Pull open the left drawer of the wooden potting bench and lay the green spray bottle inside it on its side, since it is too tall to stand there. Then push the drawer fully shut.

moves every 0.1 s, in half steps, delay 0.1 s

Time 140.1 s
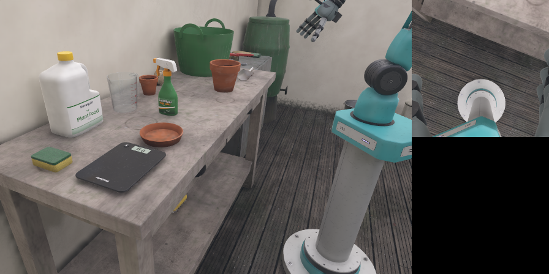C527 R593537529448585500499499600106t500436622i519562623m500562623r481562623

hold
R497506495503498501500t500503500i500496500m500496500r500496500
R491514489505498501500t500507500i500493500m500493500r500493500
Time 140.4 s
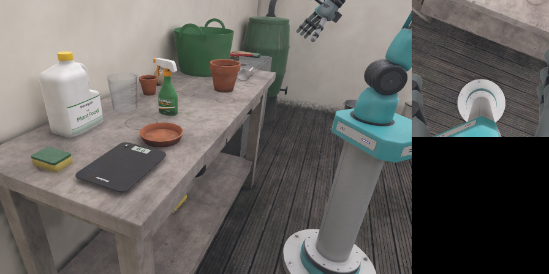C527 R593537529448585501498498600106t500436622i519562623m500562623r481562623

R485530479509496504500t500510500i500491500m500491500r500491500
R475546466513492506500t500510499i500490499m500490499r500490499
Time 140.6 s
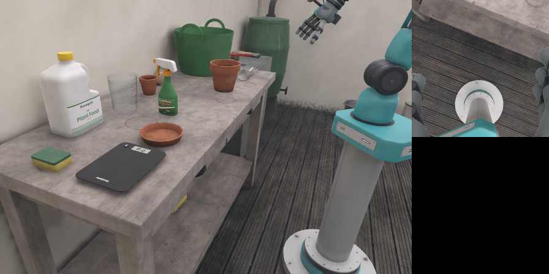C527 R592539527447585502497496600101t500441622i519557624m500557624r481557624

R468562454518490508500t500509499i500490499m500490499r500490499
R462574446522488510500t500508500i500489500m500489500r500489500
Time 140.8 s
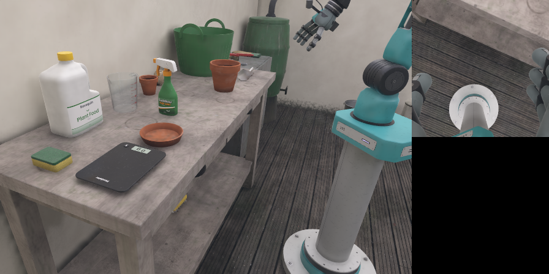C527 R589545523445583505494490599088t500447622i519550623m500550623r481550623

R459578441525486511500t500507500i500490500m500490500r500490500
R459578441525486511500t500506500i500494500m500494500r500494500
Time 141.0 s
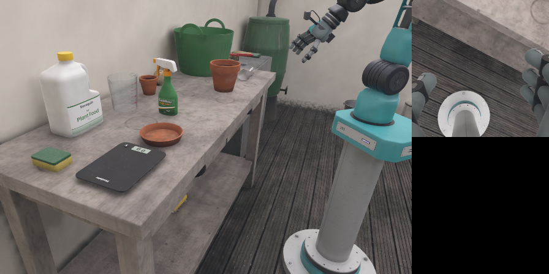C527 R584554517441580510490481598078t500451622i519544623m500544623r481544623

R459578441525486511500t500507500i500496500m500496500r500496500
R459580441525486511500t500504500i500499500m500499500r500499500
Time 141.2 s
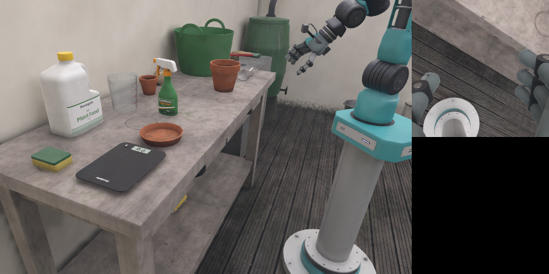C527 R580562510437577514486471595071t500454622i519540623m500540623r481540623

R459580441523486512500t500505500i500494500m500494500r500494500
R459580441523486512500t500499499i500499500m500499500r500499500
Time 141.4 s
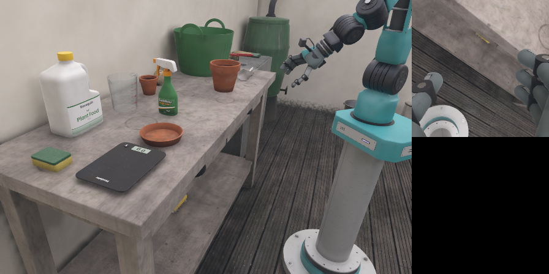C527 R575571504433572518482462591068t500457622i519539623m500539623r481539623

R457580442524486509500t500502499
R457580442524486509500t500504500i500499500m500499500r500499500
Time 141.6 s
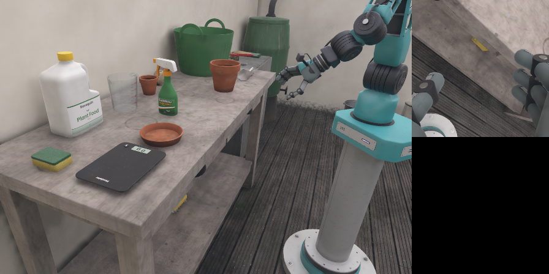C527 R570580497429568521479453586065t500457622i519537623m500537623r481537623

R455580443525488511500t500514500i500493500m500493500r500493500
R454580444526488513500t500502500i500501500m500501500r500501500
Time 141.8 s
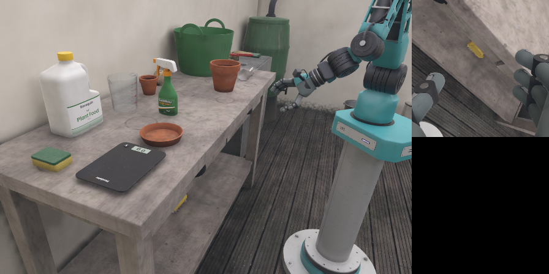C527 R565589491426563523477444580063t500459622i519537623m500537623r481537623

R451580447525488511500i500502500m500502500r500502500
R450580450527488510500
